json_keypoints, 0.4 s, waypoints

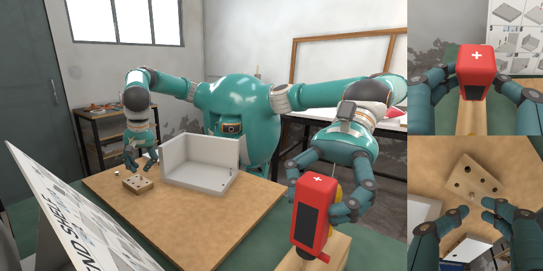R 590 -80 79, -11 -23 -97, 52 -84 14, 17, tips 0 -17 146, 12 17 147, -12 16 147. L 707 424 202, 84 -21 -50, -24 -97 0, 35, tips 0 26 145, 12 -26 146, -12 -26 146. Base. Camera 1002 434 391, -80 -51 -32, -54 84 -3
{"right": {"points": [602.7, -51.8, 194.9, 580.2, -64.3, 76.2, 599.2, -95.0, 81.5], "thumb": [0.0, -17.3, 145.7], "index": [11.5, 16.6, 147.1], "middle": [-11.5, 16.2, 146.7]}, "left": {"points": [606.4, 448.6, 262.2, 700.5, 397.1, 201.9, 713.7, 450.9, 201.9], "thumb": [0.0, 26.3, 144.8], "index": [11.5, -26.3, 145.9], "middle": [-11.5, -26.3, 145.8]}, "base": [0.0, 0.0, 0.000]}

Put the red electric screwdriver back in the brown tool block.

{"right": {"points": [602.6, -52.0, 195.3, 580.3, -64.7, 76.7, 599.1, -95.0, 81.9], "thumb": [0.0, -18.2, 145.6], "index": [11.5, 16.7, 147.1], "middle": [-11.5, 15.7, 146.6]}, "left": {"points": [605.6, 448.6, 248.4, 701.6, 404.3, 188.0, 711.2, 443.7, 188.1], "thumb": [0.0, -4.8, 131.7], "index": [11.5, -0.6, 136.6], "middle": [-11.5, -0.8, 136.4]}, "base": [0.3, 0.1, 0.000]}
